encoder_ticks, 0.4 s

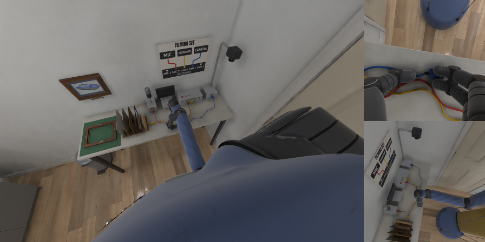R joints 4 -5 11 101 -16 -114 -79, 614 -261 11, -15 2 -99, 10 100 0, 33, tips 0 -29 159, 15 26 159, -15 27 160. Torso joints 929. Base. Camera 116 -38 932, 48 -26 -84, -48 -87 0
2097,1988,2168,3200,1866,749,1147,33,0,-29,159,15,26,159,-15,27,160,929,0,0,2048

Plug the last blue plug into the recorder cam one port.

2067,1988,2160,3238,1898,760,1200,34,0,-29,159,15,28,162,-15,27,160,929,0,0,2048
